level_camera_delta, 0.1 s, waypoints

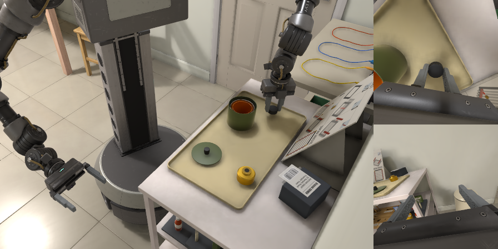R -297 820 574, 82 8 -57, -57 0 -82, 110. L 322 806 944, 0 100 0, 100 0 10, 35. Base. Camera 1545, 0 69 73, 100 0 0

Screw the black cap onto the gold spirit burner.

R500500499500500500500 L470488434500484500465 B501500500
